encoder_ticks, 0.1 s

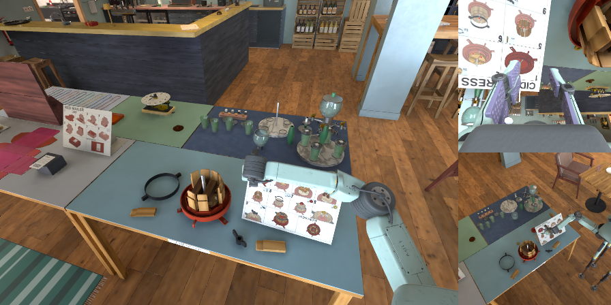R joints -21 114 -85 76 -106 96 83, 646 532 259, 61 13 -78, -19 98 1, 46. Torso joints 608. Base. Camera -54 393 952, 74 25 -62, 29 -95 -4
1815,3346,1076,2910,840,3140,2992,46,608,0,0,2048

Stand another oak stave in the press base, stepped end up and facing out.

1863,3342,1123,2875,861,3163,2925,55,608,0,0,2048
